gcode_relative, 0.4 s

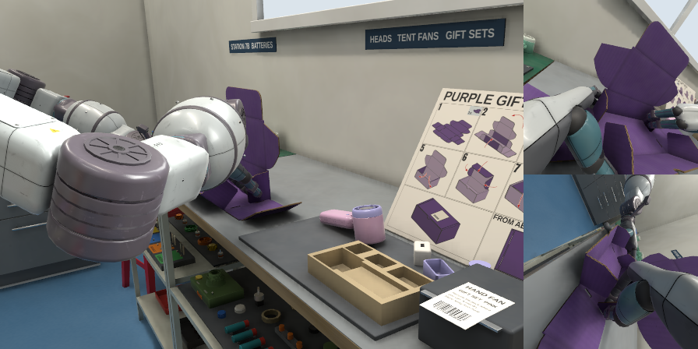R 766 -101 37, 59 0 -80, 0 100 0, 0, tips 21 48 153, 29 67 154, 6 65 153. L 725 91 18, 4 -88 -47, -100 -1 -6, 119, tips 21 45 130, 30 -160 130, 6 -160 131. Base. Camera 283 -1086 368, 44 86 -26, 88 -47 -6

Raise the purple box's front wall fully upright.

T1 G91 G1 X0.0 Y0.0 Z0.0 A0.0 B0.0 C0.0 S0.4
T2 G91 G1 X3.8 Y0.3 Z2.4 A-0.2 B0.6 C0.0 S119.0
T2 M100 (index) 0.1 7.9 7.9
T2 M100 (middle) 0.0 12.4 11.1
